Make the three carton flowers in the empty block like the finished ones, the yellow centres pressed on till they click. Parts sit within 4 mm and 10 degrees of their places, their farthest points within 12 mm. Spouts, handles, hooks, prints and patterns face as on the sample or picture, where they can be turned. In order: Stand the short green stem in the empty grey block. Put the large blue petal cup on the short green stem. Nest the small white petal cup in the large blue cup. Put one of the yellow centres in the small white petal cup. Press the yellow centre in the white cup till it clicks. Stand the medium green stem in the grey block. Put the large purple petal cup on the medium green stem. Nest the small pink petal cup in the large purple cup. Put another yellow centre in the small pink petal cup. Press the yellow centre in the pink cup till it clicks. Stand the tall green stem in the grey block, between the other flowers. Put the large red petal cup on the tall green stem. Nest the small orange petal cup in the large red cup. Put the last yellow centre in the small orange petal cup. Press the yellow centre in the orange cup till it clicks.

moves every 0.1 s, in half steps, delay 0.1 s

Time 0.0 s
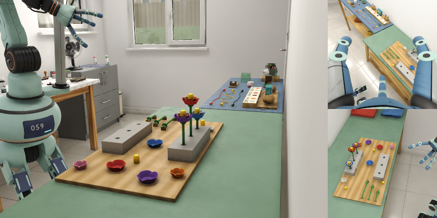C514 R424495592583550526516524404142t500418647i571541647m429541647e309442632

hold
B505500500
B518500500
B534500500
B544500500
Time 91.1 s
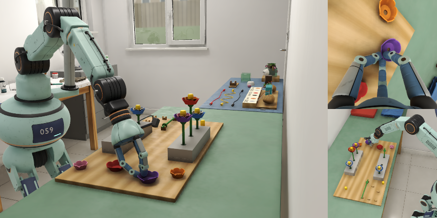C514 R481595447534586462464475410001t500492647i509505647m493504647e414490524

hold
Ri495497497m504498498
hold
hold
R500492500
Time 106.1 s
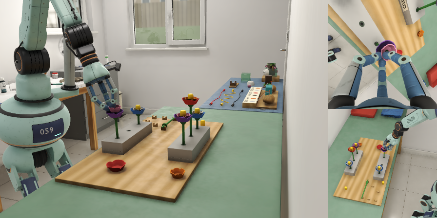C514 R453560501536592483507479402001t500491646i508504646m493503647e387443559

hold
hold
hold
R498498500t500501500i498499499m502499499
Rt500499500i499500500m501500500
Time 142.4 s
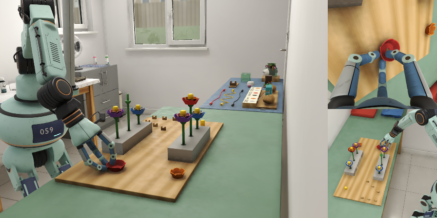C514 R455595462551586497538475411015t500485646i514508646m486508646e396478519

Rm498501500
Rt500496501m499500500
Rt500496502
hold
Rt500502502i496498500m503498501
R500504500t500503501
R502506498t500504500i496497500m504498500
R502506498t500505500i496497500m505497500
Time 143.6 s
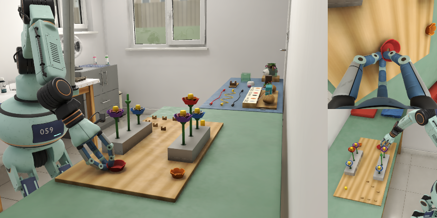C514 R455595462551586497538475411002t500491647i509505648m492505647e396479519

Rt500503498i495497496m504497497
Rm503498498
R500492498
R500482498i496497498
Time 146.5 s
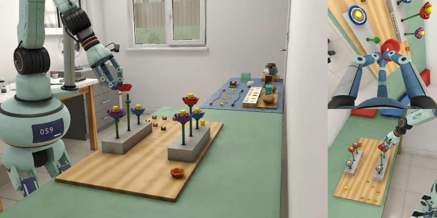C514 R458545514548587489522476405001t500491646i509504647m493504647e378437569

R509510531498500498500
R506512525498500498500
R504510516
R501508506
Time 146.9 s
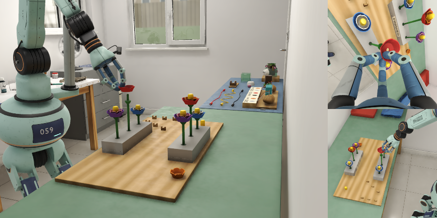C514 R459547520549586487522474406001t500491646i509504647m493504647e377436571

R500504502
R502502502
R502506502
R500508500
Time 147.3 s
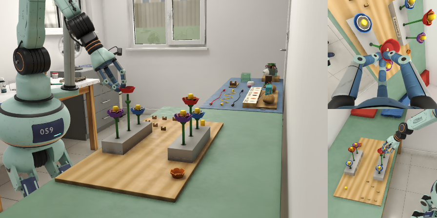C514 R460548521549586487521474406001t500491646i509504647m493504647e377436571

R498512500
R498514500
R498514500
R498514502
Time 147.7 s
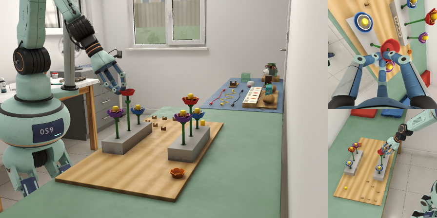C514 R459551521549586487521474406001t500491646i509504647m493504647e379437570

R498516502
R496516503
R498514500i495496497m503499499
R498512500
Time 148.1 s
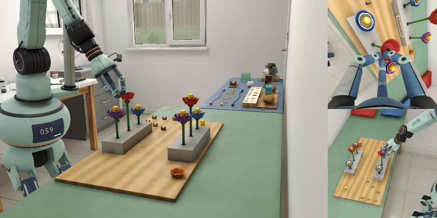C514 R459554521549586487522474406001t500491646i509504647m493504647e380438569

R500508502
hold
R500500500
hold
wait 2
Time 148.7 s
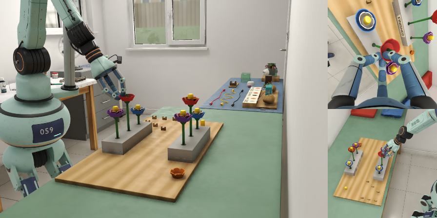C514 R459555521549586487521474406001t500491646i509504647m493504647e381438568

Rt500501500i498498499m501500499
Rt500501500i499500500m501500500
Rt500498500i502501500m498501500
Rt500496500i504502500m496502500
Rt500495500m496502500
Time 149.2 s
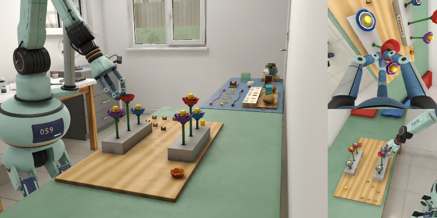C514 R459555521549586487521474406003t500491646i510505647m492504647e381438568

Rt500497500m496503500
Ri501501500
Rt500499500
Rm499500500
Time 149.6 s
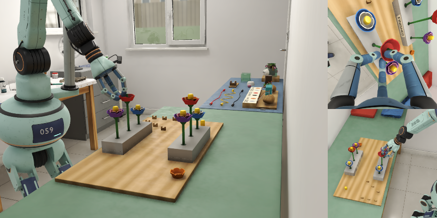C514 R459555521549586487522474406011t500486646i513506647m488507647e381438568

hold
R498502500
hold
R500500500
Ri500501500
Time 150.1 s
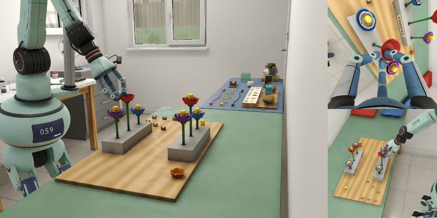C514 R458555521549586487522474406013t500486646i513507647m487507647e381438568

hold
hold
R488480504t500497500i502501500m498501500
R477462505
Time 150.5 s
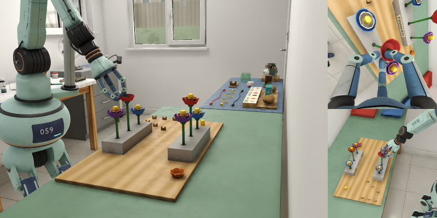C514 R458555521549586487521474406013t500486646i513507647m487507647e381438568

R480468505
R494484499m499501500
R503492492500502500500
R508492483
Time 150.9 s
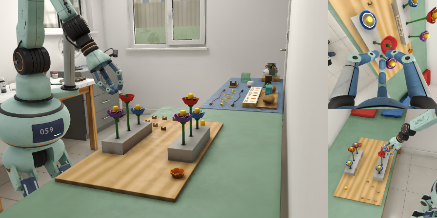C514 R455549522550586487521474406017t500483646i514508647m485508647e376436572

R526488456500506500500
R547488431500514502500
R557496419502520502500
R559506417502524502500
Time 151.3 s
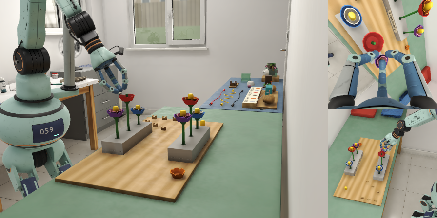C514 R462547511548586484515474404018t500483646i514508647m485508647e380438568

R557518419502526502500
R557530421500528502500
R556542423500528502500
R554550426502528502500
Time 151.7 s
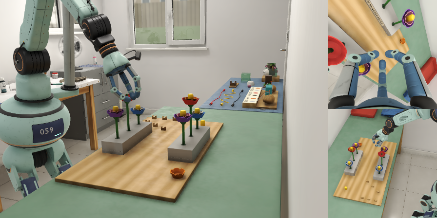C514 R475552493542588477496476403018t500483646i514508647m485508647e392446557

R552552426502528502500
R552554426500528502500
R552554426500528502500
R552552428500528502500
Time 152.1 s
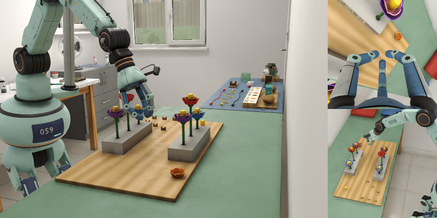C514 R486563477534589471477478405018t500483646i514508647m485508647e406460545

R552552428500526500500
R550552428500522500500
R541552437500516500500
R535550450500510500500
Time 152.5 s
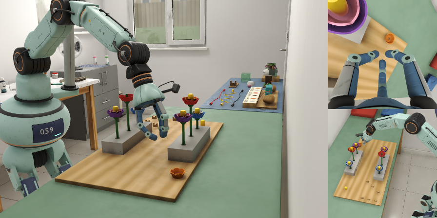C514 R496575461527590466461479411018t500483646i514508647m485509647e418479535

R524540468
R514530482
R505514493498502498500
hold
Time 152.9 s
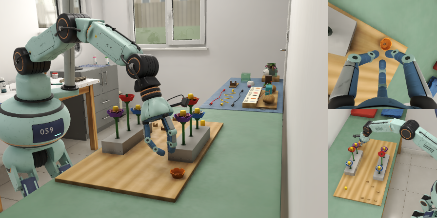C514 R500583455526590466458479412018t500483646i514508647m485509647e423495530

R502500500500500500500
R502500500
hold
hold
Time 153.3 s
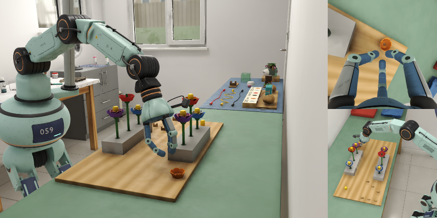C514 R501583455526590465457479412018t500483646i514508647m485509647e423496530

R503518495
R508534489
R510542486
R508538489
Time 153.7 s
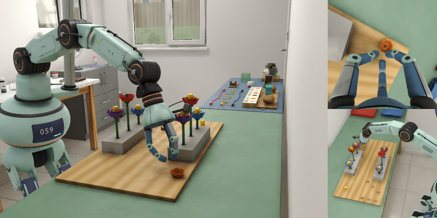C514 R502587453526590465457479412018t500483646i514508647m485509647e424500529

R507532491
R507524493
R505518493
R503516495
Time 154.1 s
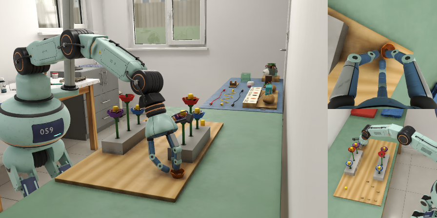C514 R503594451526590466457479412018t500483646i514508647m485509647e425508528

hold
R500506500
hold
hold
Rt500499501
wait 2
R500508498t500504501i495497500m504497500
R500510498
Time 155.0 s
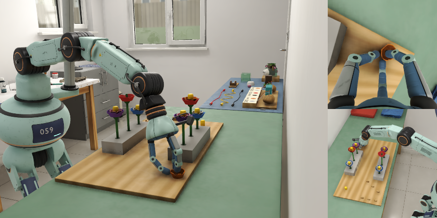C514 R504595451526590465457479412017t500484646i514508647m486509647e425511527

Rt500504500i495497499m504497500
Rt500505500i494497499m505497500
Rt500505500i495497500m505497500
Rm505497500
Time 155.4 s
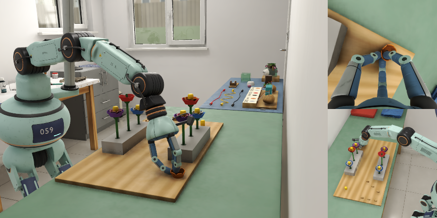C514 R504595451526590465457479412004t500490646i508505647m491505647e426511527

R500508498t500501499i498499498m502499498
Rt500502498i495497496m504498497
R500506498
R500496498i495498497
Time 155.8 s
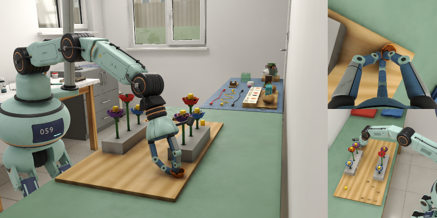C514 R504595451526590465457479412002t500491646i508504646m492504646e426511527

R498486498i496498498
R498476500
R497472505
R490468516500498500500
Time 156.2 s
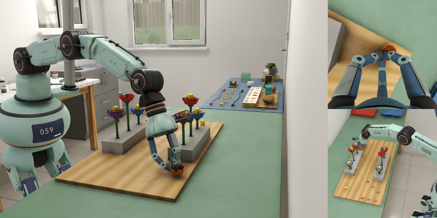C514 R503592451526590465457479412002t500490646i508504646m492504646e425509528

R480460529500496500500
R466450545500490500500
R456442559500486500500
R449438566502484502500
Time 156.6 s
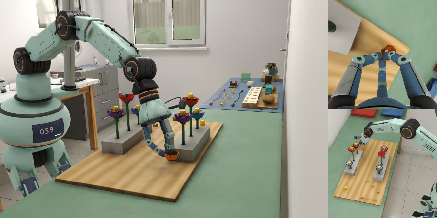C514 R498583458528590466462478410002t500490646i508504646m492504646e422492531

R447436568502482502500
R445438569502480502500
R444440571502480502500
R444442573502480502500
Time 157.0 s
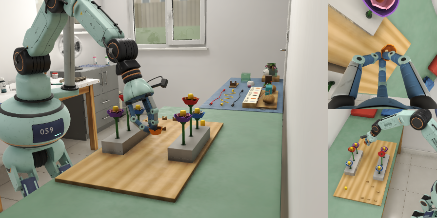C514 R487569473532590471475478406002t500490646i508504646m492504646e412469540

R444444575502480502500
R444448575502480502500
R442450575502478502500
R442452577502478502500
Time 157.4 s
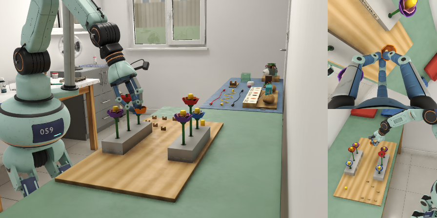C514 R474557490536590476489479403002t500490646i508504646m492504646e399452551

R444456577502482502500
R450462570502486502500
R456468561502490500500
R468476545
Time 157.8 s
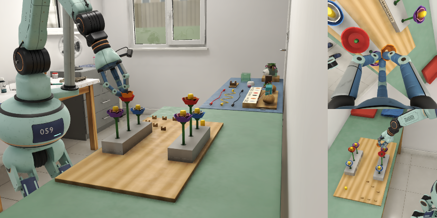C514 R463548505539590481501479402002t500491646i508504646m492504646e386441563

R478484531
R490492516
hold
hold
